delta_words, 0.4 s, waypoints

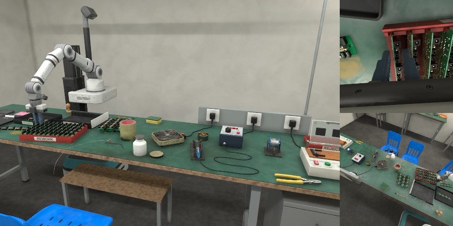R -821 517 1441, 0 100 -1, 99 0 -12, 19. Base. Camera 569, 0 30 95, 100 0 0

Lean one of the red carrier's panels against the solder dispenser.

R right 0 tipaway 0 close 19 B500500500
